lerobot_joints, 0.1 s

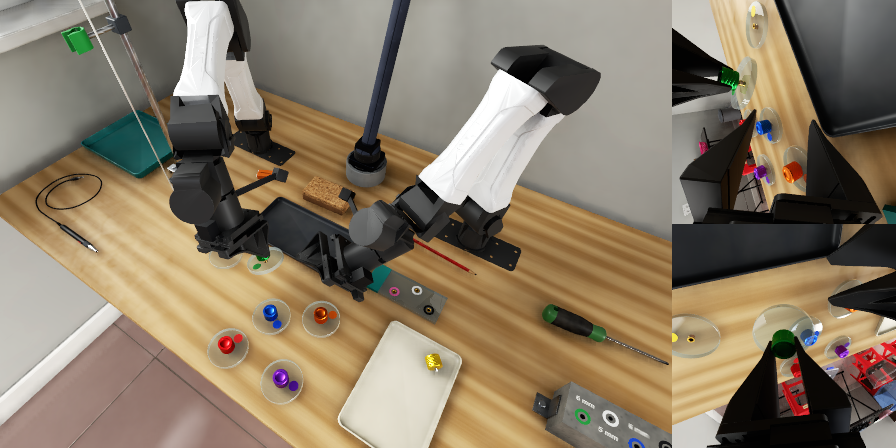R joints 35 22 88 51 81 33, 368 -19 87, 18 32 -93, -10 95 31, 24. L joints 27 -8 152 -14 72 76, 321 62 55, 51 -61 -60, -39 46 -80, 59. Camera 618 312 634, -53 -35 -77, -54 84 -1
{"right_j1.pos": 35.4, "right_j2.pos": 22.0, "right_j3.pos": 87.7, "right_j4.pos": 50.9, "right_j5.pos": 80.7, "right_j6.pos": 33.0, "right_grip.pos": 31, "left_j1.pos": 27.1, "left_j2.pos": -8.2, "left_j3.pos": 151.9, "left_j4.pos": -14.2, "left_j5.pos": 72.0, "left_j6.pos": 76.1, "left_grip.pos": 79}

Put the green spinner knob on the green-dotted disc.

{"right_j1.pos": 34.9, "right_j2.pos": 14.2, "right_j3.pos": 97.7, "right_j4.pos": 39.1, "right_j5.pos": 73.6, "right_j6.pos": 14.3, "right_grip.pos": 18, "left_j1.pos": 18.7, "left_j2.pos": -12.6, "left_j3.pos": 157.9, "left_j4.pos": -19.4, "left_j5.pos": 56.3, "left_j6.pos": 76.6, "left_grip.pos": 99}
